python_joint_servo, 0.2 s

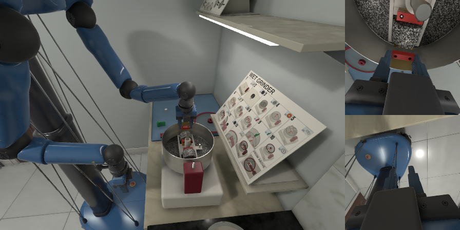R joints 0 -36 116 0 -80 0, 204 -216 74, 0 0 -100, 0 -100 0, 26. L joints -32 25 83 -10 -112 -64, 506 -7 231, 1 18 -98, -100 4 0, 45. Torso joints 822. Base. Camera 409 -620 758, 4 80 -59, 100 -8 -4
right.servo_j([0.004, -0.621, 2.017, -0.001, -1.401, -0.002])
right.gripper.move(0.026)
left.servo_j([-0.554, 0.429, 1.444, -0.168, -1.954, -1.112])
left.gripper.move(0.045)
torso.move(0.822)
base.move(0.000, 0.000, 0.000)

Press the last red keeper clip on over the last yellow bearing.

right.servo_j([0.002, -0.622, 2.018, -0.001, -1.400, -0.001])
left.servo_j([-0.555, 0.420, 1.423, -0.165, -1.926, -1.097])
left.gripper.move(0.036)
